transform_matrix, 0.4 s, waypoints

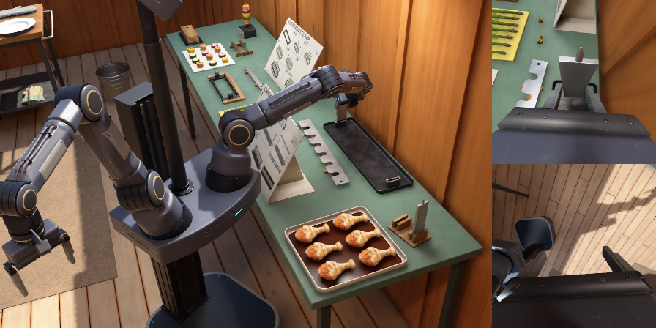R 201 -559 398, 0 0 -100, 0 -100 0, 110. L 66 825 133, -57 32 -75, 49 87 0, 45. Base. Camera 1113 -782 1247, -58 56 -59, 73 68 -8
right matrix: 1.000 0.000 -0.002 0.201 0.000 -1.000 0.001 -0.559 -0.002 -0.001 -1.000 0.398; gripper: 0.110
left matrix: -0.656 0.490 -0.573 0.066 0.368 0.872 0.324 0.825 0.659 0.001 -0.752 0.133; gripper: 0.045
base: 0.000 0.000 0.000

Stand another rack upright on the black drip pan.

right matrix: 1.000 0.000 -0.001 0.201 0.000 -1.000 0.001 -0.559 -0.001 -0.001 -1.000 0.398
left matrix: -0.580 0.501 -0.642 0.057 0.337 0.865 0.371 0.837 0.741 -0.001 -0.671 0.134; gripper: 0.035
